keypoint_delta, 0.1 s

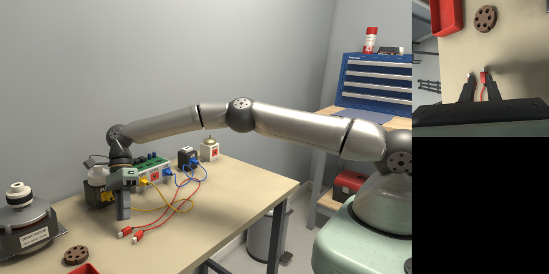R -214 457 659, 14 80 -58, -65 52 56, 22. Camera 507, 1 33 95, 100 -2 0

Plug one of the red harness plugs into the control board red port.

R500500501
